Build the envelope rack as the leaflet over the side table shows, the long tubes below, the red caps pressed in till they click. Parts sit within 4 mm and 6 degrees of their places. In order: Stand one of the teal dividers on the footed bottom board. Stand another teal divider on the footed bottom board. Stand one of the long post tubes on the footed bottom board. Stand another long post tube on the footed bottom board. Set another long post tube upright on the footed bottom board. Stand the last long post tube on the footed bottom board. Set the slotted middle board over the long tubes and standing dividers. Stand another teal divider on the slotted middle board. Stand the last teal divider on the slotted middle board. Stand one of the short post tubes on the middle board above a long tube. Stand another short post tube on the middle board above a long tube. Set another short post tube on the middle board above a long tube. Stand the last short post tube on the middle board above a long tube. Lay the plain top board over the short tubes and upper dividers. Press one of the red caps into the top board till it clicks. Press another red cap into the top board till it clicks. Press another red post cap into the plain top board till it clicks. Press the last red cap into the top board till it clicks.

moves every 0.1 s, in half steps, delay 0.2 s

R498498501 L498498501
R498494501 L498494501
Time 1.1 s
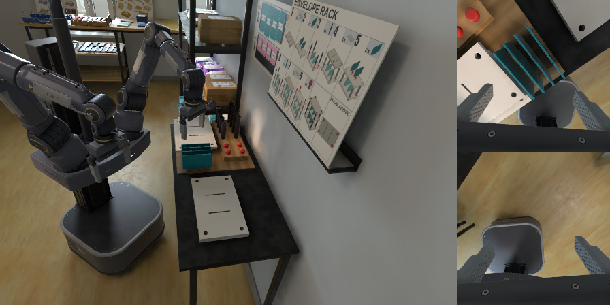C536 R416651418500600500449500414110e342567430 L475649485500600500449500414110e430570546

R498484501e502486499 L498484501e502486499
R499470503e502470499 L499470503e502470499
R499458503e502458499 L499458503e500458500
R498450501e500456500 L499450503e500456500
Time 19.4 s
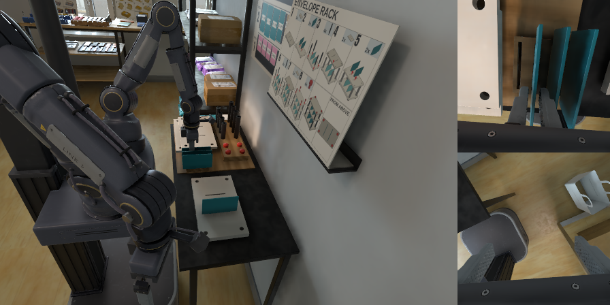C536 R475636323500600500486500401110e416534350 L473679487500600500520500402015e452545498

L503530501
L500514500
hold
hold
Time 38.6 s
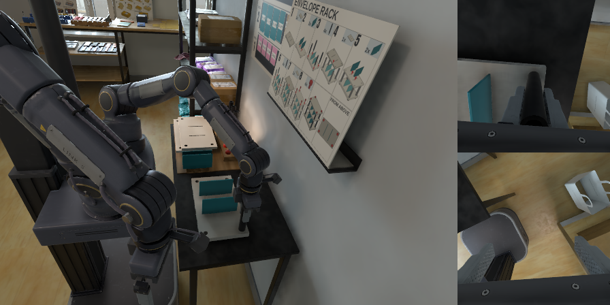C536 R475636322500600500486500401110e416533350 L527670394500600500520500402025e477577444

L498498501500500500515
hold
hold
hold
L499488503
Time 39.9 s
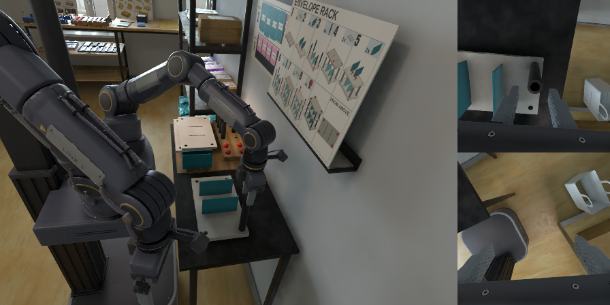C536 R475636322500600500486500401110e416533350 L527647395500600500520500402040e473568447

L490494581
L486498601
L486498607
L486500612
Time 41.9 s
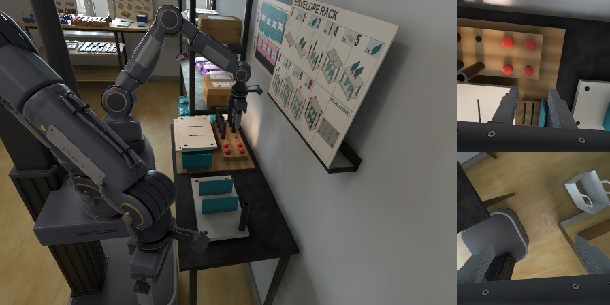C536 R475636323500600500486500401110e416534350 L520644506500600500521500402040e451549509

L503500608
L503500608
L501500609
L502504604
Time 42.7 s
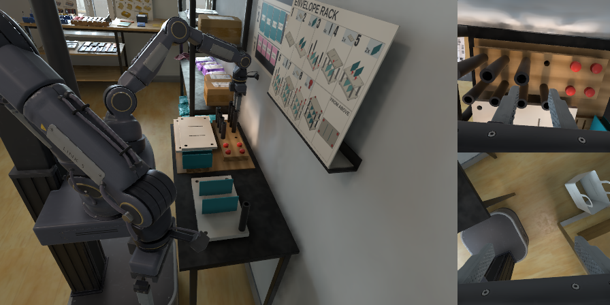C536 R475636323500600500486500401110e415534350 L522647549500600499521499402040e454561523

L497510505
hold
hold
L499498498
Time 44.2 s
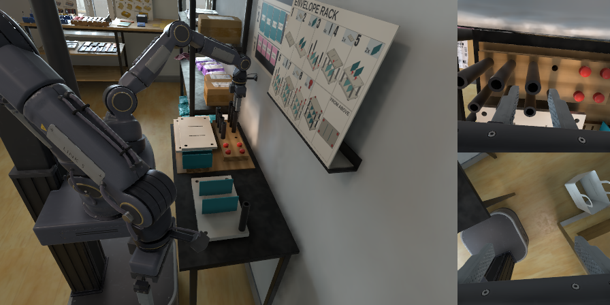C536 R475636323500600500486500401110e415534350 L522650551500600500521500402040e455563524

L498558501
L498560501
L497554499
L497542499
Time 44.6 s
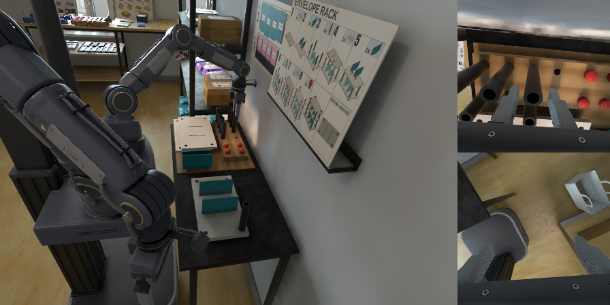C536 R475636323500600500486500401110e416534350 L522661551500600500521500402040e457568526

L498528501
L498512501
hold
hold
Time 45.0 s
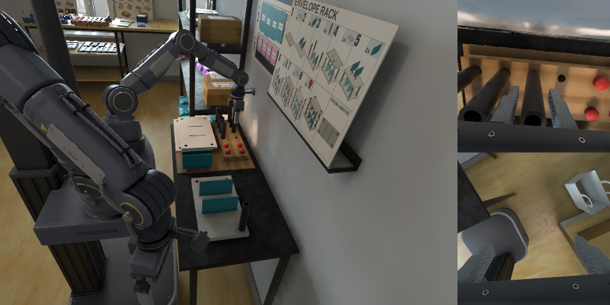C536 R475636323500600500486500401110e415534350 L522669551500600500521500402040e459571527

hold
hold
L499498498500500500460
hold
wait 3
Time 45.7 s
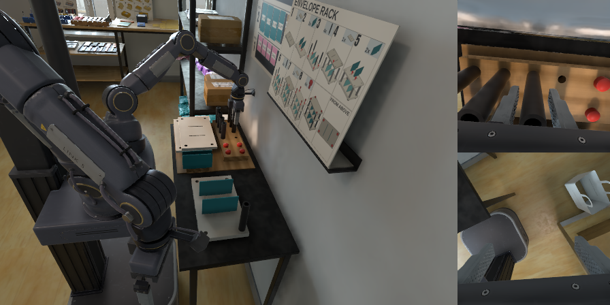C536 R475636323500600500486500401110e415534350 L522669551500600500521500402040e459571527

hold
hold
hold
L498488501
L498468501
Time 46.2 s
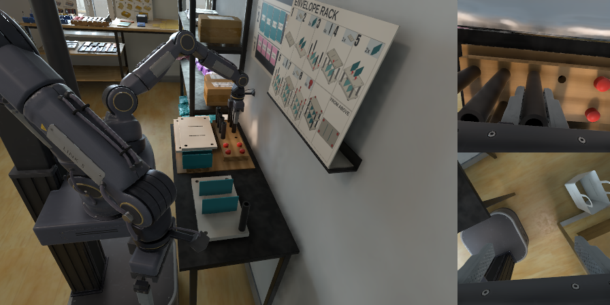C536 R475636323500600500486500401110e415534350 L522669551500600500521500402025e459571527

L499438498
L498412494
L494400483
L492398463
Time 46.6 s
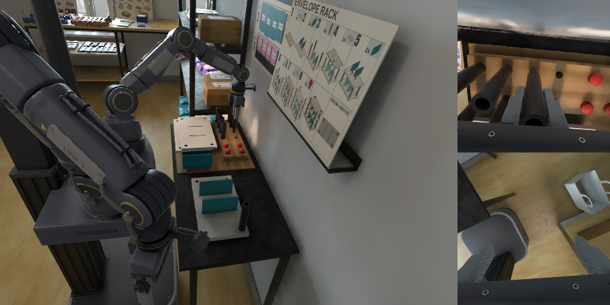C536 R475636323500600500486500401110e415534350 L522657550500600500521500402025e456565525

L488402443
L486408431
L486420429
L488438437
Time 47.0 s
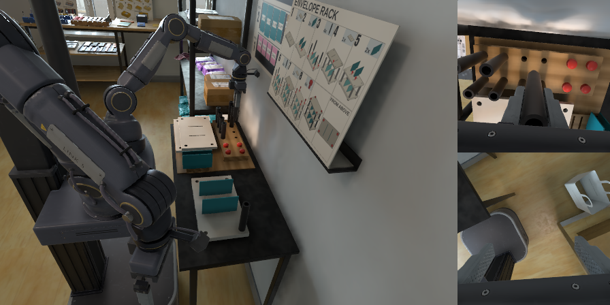C536 R475636323500600500486500401110e415534350 L521639542500600500521500402025e451557521

L489458440
L489478434
L488492422
L485500406
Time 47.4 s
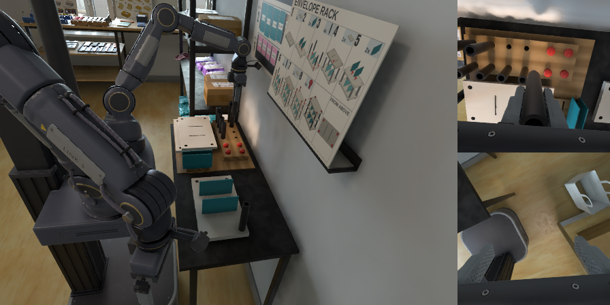C536 R475636323500600500486500401110e416534350 L518627526500600500521500402025e444547513

L481502395
L479502389
L481502388
L481504388
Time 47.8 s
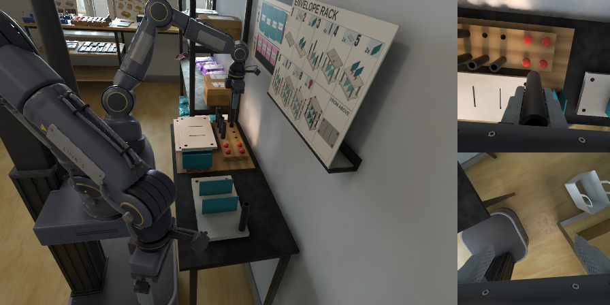C536 R475636323500600500486500401110e416534350 L515628504500600500521500402025e441542507

L480504391
L479502389
L481502388
L482502390e516498472
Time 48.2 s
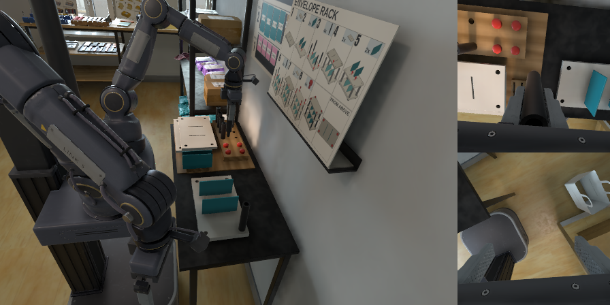C536 R475636323500600500486500401110e416534350 L511629483500600500521500402025e441541502

L481502388
L480502391
L479504389
L480502391
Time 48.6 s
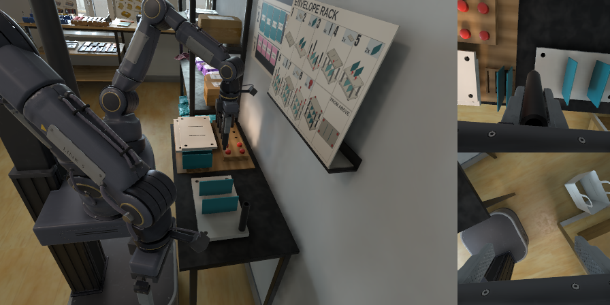C536 R475636323500600500486500401110e416534350 L507630456500600500521500402025e445540493

L479502389
L480502391
L481504388
L479504389
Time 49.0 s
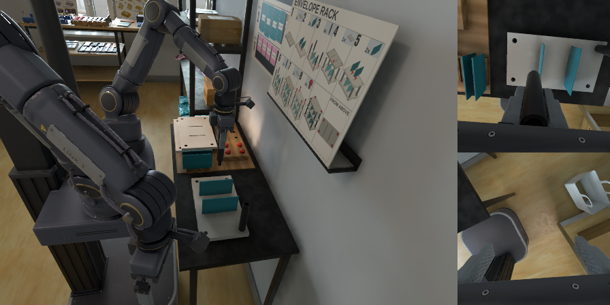C536 R475636322500600500486500401110e416534350 L504630436500600500521500402025e449540485

L480506393
L480512391
L481526397
L481540401
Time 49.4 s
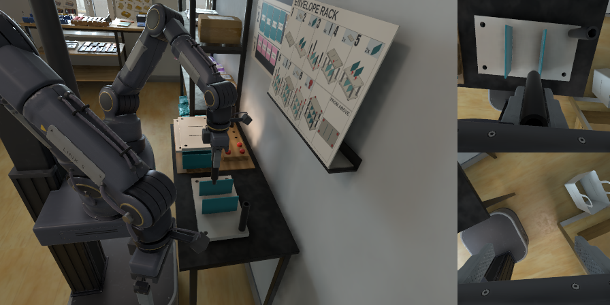C536 R475636322500600500486500401110e416534350 L499633409500600500521500402025e455544466

L483552415
L487560433e524540444
L493558458
L496544482
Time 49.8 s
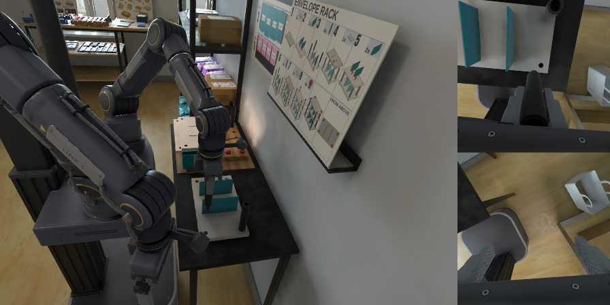C536 R475636322500600500486500401110e415534350 L496644390500600501521501402025e460552451

L497528497
L498512501
L499502503500502500500
hold
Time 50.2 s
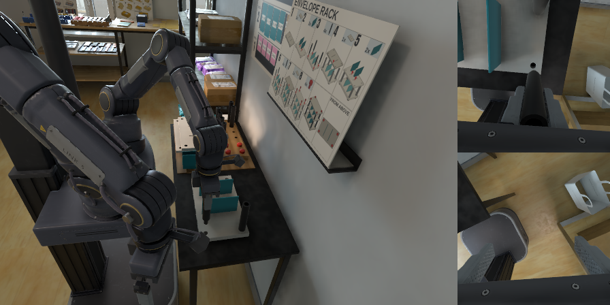C536 R475636322500600500486500401110e415534350 L496650387500600500521500402025e462555448

hold
L496516501500500500506
L496536501
L499548503
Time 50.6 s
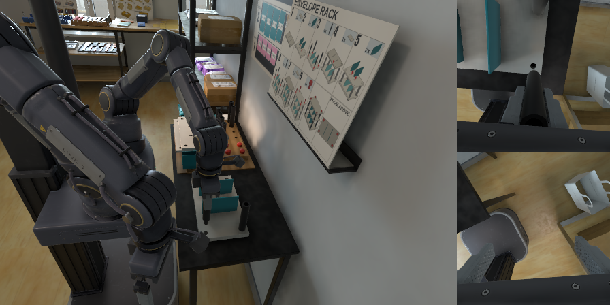C536 R475636322500600500486500401110e415534350 L496652387500600500520500402025e462556447

L499546503499500498500
L497538503
L497526503
L499524503
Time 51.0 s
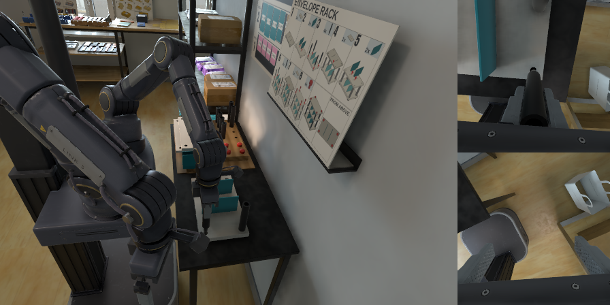C536 R475636322500600500486500401110e415534350 L496661387500600500520500402025e464559445

L498526501
L498528501
L498528501
L498516501
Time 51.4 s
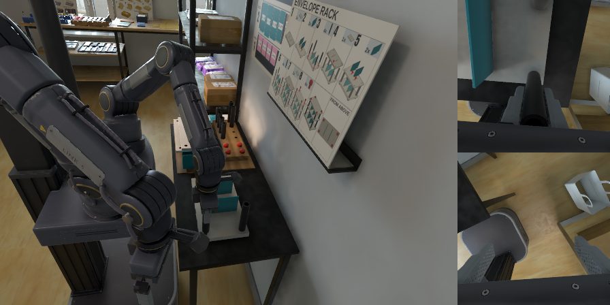C536 R475636322500600500486500401110e415534350 L496667387500600500520500402025e465561443

hold
L498498501500500500506
hold
hold
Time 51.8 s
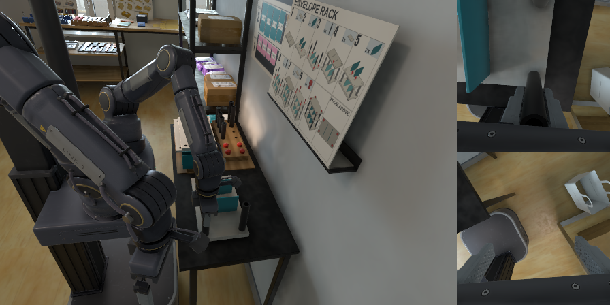C536 R475636322500600500486500401110e415534350 L496670387500600500520500402025e466563442

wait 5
L497500503
L497500505
hold
L497500503
hold
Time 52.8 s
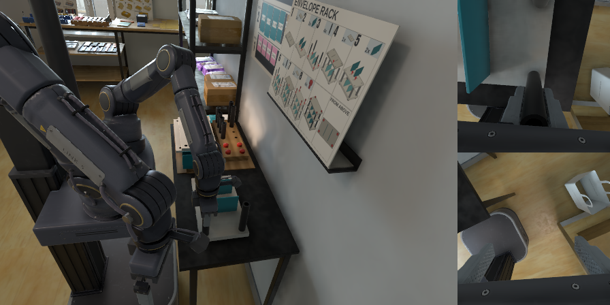C536 R475636322500600500486500401110e415534350 L496670388500600500520500402025e466563442

L496500501500500500515
hold
hold
hold
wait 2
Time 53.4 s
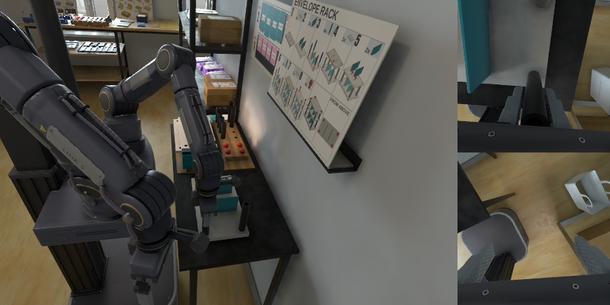C536 R475636322500600500486500401110e415534350 L496670388500600500520500402036e466563442

L501494502
L499478503
L498456501
L498430501
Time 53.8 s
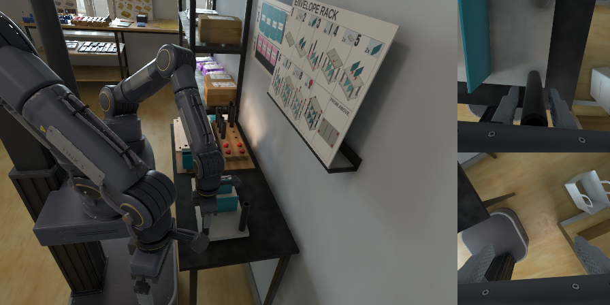C536 R475636322500600500486500401110e415534350 L496668388500600500520500402040e466562443

L498408501
L497404505
L499416511e484470528
L502444525
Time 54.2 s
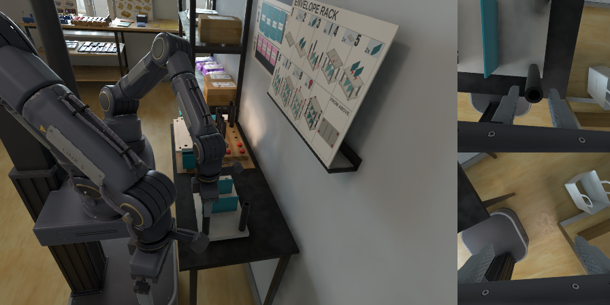C536 R475636322500600500486500401110e415534350 L496651388500600500520500402040e461555448

L503470541
L506488565
L509496587
L512500603
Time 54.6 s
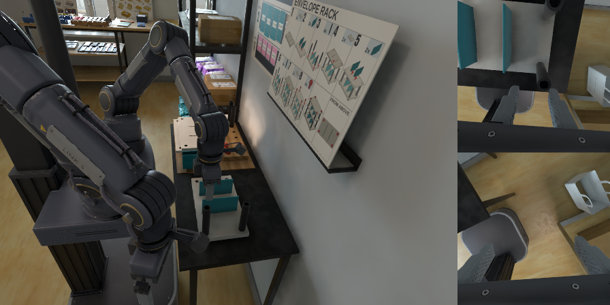C536 R475636322500600500486500401110e416534350 L497643396500600500520500402040e459550456

L512500608
L512500610
L513498611
L513498611
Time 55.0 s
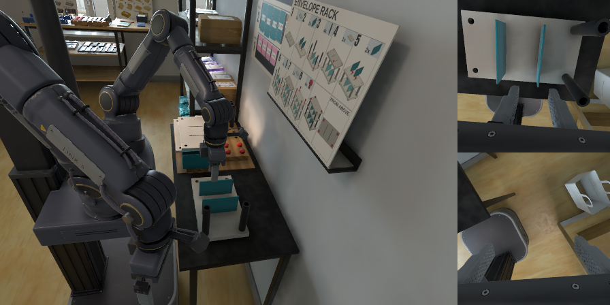C536 R475636322500600500486500401110e416534350 L500643419500600500520500402040e457545471

L512500608
L512500608
L511500612
L512500610e481500559
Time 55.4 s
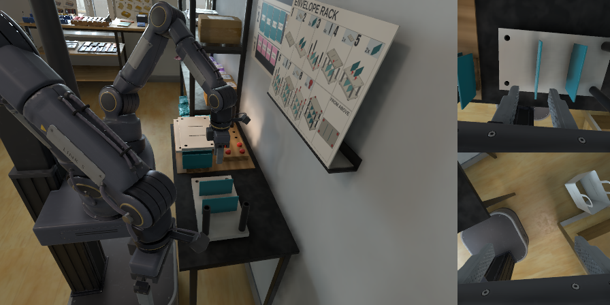C536 R475636322500600500486500401110e416534350 L503644439500600500520500402040e454543481

L512500610e480502557
L512498610
L513498611
L512500608
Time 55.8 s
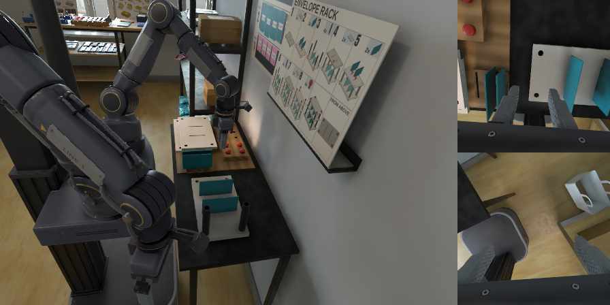C536 R475636322500600500486500401110e416534350 L506644462500600500520500402040e449542494

L513500611
L512500610
L512500608
L511500606
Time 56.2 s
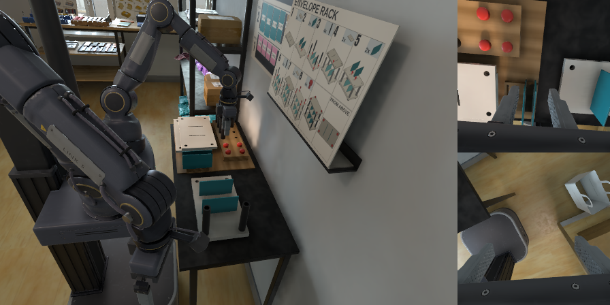C536 R475636323500600500486500401110e416534350 L509644486500600500520500402040e446543503

L513500607
L513500607
L512498610
L512498608
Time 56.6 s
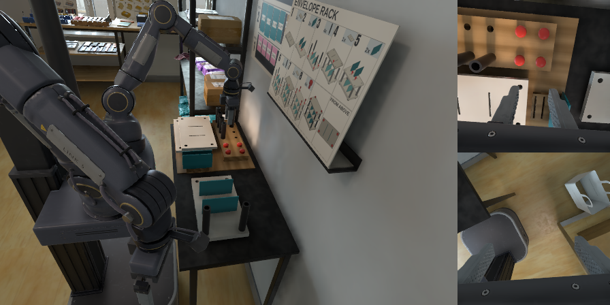C536 R475636323500600500486500401110e416534350 L512644509500600500520500402040e444546510

L512500608
L513500607
L512500610
L512500608
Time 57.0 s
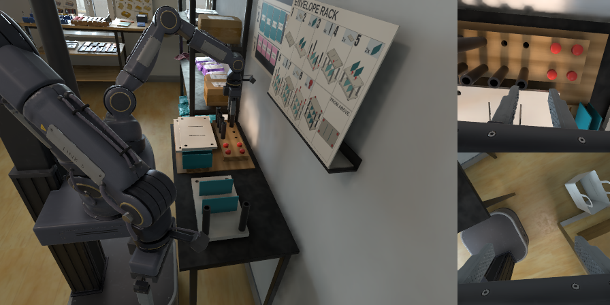C536 R475636323500600500486500401110e416534350 L515644532500600500520500402040e446551517

L511502606
L511506593
L509514579
L506522551
